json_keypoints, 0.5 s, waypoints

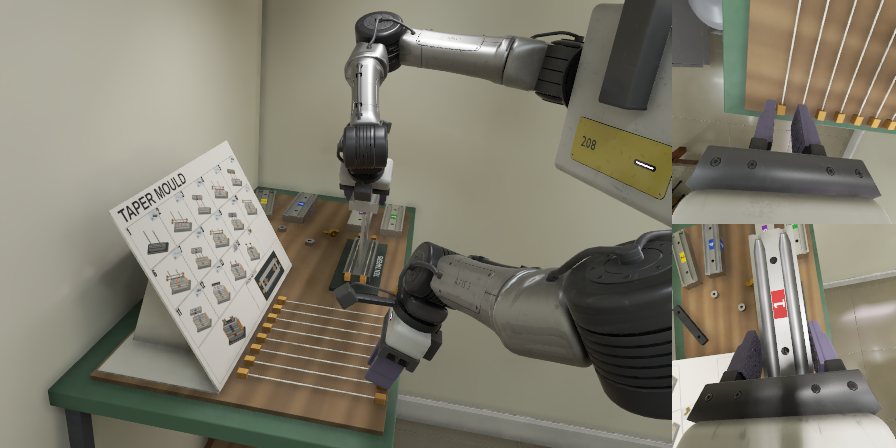R 376 -304 203, -26 -66 -71, -93 36 0, 56. L 436 74 68, 32 -12 -94, -36 -93 0, 23. Base. Camera 658 657 542, -21 -90 -38, -98 19 8
{"right": {"points": [407.4, -224.5, 287.7, 411.7, -317.3, 202.8, 341.0, -290.0, 203.1]}, "left": {"points": [398.7, 88.9, 180.7, 428.7, 54.0, 67.9, 444.3, 93.9, 67.8]}, "base": [0.0, 0.0, 0.000]}

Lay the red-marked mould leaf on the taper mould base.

{"right": {"points": [407.5, -224.1, 209.9, 407.4, -316.1, 126.1, 345.9, -292.3, 126.0]}, "left": {"points": [398.8, 88.8, 174.7, 429.0, 53.8, 61.8, 444.6, 93.8, 61.8]}, "base": [0.0, 0.1, 0.000]}
